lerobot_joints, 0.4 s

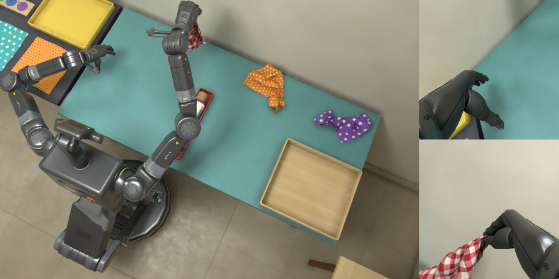R joints 123 20 -65 53 57 -60 25, 735 -139 495, 61 10 -78, 77 14 62, 0, tips 15 39 126, 21 51 126, 4 49 126, -13 47 122, -28 49 110. L joints 87 59 -63 115 62 -77 43, 540 237 132, 9 -1 -100, -98 17 -9, 96, tips 15 12 123, 21 -106 124, 4 -107 125, -13 -107 122, -28 -104 102. Torso joints 186. Base. Camera -3 -558 1626, 26 11 -96, 42 -91 1
{"right_j1.pos": 122.9, "right_j2.pos": 19.9, "right_j3.pos": -65.1, "right_j4.pos": 53.3, "right_j5.pos": 57.3, "right_j6.pos": -60.4, "right_j7.pos": 24.9, "right_grip.pos": 0, "right_thumb_x.pos": 14.7, "right_thumb_y.pos": 39.4, "right_thumb_z.pos": 125.7, "right_index_x.pos": 20.6, "right_index_y.pos": 50.8, "right_index_z.pos": 125.7, "right_middle_x.pos": 4.0, "right_middle_y.pos": 48.5, "right_middle_z.pos": 126.1, "right_ring_x.pos": -12.8, "right_ring_y.pos": 47.2, "right_ring_z.pos": 121.9, "right_little_x.pos": -27.9, "right_little_y.pos": 48.7, "right_little_z.pos": 109.6, "left_j1.pos": 87.1, "left_j2.pos": 59.0, "left_j3.pos": -63.3, "left_j4.pos": 114.9, "left_j5.pos": 61.9, "left_j6.pos": -76.6, "left_j7.pos": 43.4, "left_grip.pos": 100, "left_thumb_x.pos": 15.1, "left_thumb_y.pos": 12.2, "left_thumb_z.pos": 123.0, "left_index_x.pos": 20.8, "left_index_y.pos": -105.7, "left_index_z.pos": 124.1, "left_middle_x.pos": 4.4, "left_middle_y.pos": -107.0, "left_middle_z.pos": 124.9, "left_ring_x.pos": -12.7, "left_ring_y.pos": -107.0, "left_ring_z.pos": 121.7, "left_little_x.pos": -28.0, "left_little_y.pos": -104.3, "left_little_z.pos": 102.2, "t1.pos": 185.8, "forward.pos": 0.0, "left.pos": 0.0, "turn_left.pos": 0.0}

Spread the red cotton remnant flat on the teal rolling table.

{"right_j1.pos": 126.1, "right_j2.pos": 16.4, "right_j3.pos": -65.4, "right_j4.pos": 56.2, "right_j5.pos": 55.7, "right_j6.pos": -65.5, "right_j7.pos": 30.9, "right_grip.pos": 0, "right_thumb_x.pos": 16.0, "right_thumb_y.pos": 55.9, "right_thumb_z.pos": 120.1, "right_index_x.pos": 19.8, "right_index_y.pos": 42.1, "right_index_z.pos": 122.9, "right_middle_x.pos": 4.5, "right_middle_y.pos": 43.7, "right_middle_z.pos": 123.5, "right_ring_x.pos": -12.8, "right_ring_y.pos": 47.6, "right_ring_z.pos": 121.9, "right_little_x.pos": -27.9, "right_little_y.pos": 49.1, "right_little_z.pos": 109.5, "left_j1.pos": 87.2, "left_j2.pos": 59.0, "left_j3.pos": -63.2, "left_j4.pos": 115.0, "left_j5.pos": 62.0, "left_j6.pos": -76.8, "left_j7.pos": 43.4, "left_grip.pos": 100, "left_thumb_x.pos": 14.9, "left_thumb_y.pos": 12.1, "left_thumb_z.pos": 123.2, "left_index_x.pos": 20.7, "left_index_y.pos": -105.6, "left_index_z.pos": 124.2, "left_middle_x.pos": 4.3, "left_middle_y.pos": -107.5, "left_middle_z.pos": 125.1, "left_ring_x.pos": -12.6, "left_ring_y.pos": -106.6, "left_ring_z.pos": 121.8, "left_little_x.pos": -28.1, "left_little_y.pos": -105.3, "left_little_z.pos": 102.1, "t1.pos": 185.0, "forward.pos": 0.0, "left.pos": 0.0, "turn_left.pos": 0.0}
